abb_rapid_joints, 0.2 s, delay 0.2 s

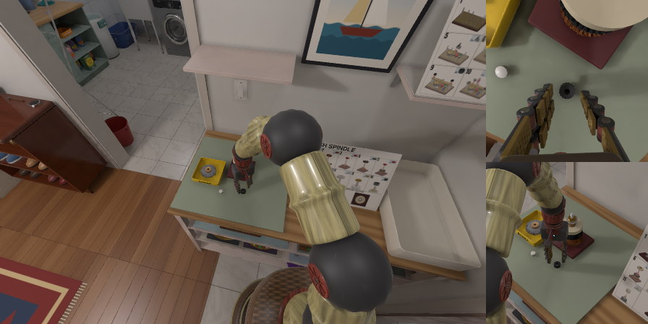R joints -22 23 37 86 0 33 -1, 562 215 895, 0 0 -100, 40 -92 0, 41. Torso joints 286. Camera 53 198 1769, 60 2 -80, 4 -100 0
MoveAbsJ [-22.0,23.2,37.3,85.7,-0.3,33.4,-1.2], vmax, fine, tool0;
g_MoveTo 41.2;
Set_torso [285.7];

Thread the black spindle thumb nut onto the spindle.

MoveAbsJ [-21.9,26.1,38.3,84.3,-0.3,30.9,-1.3], vmax, fine, tool0;
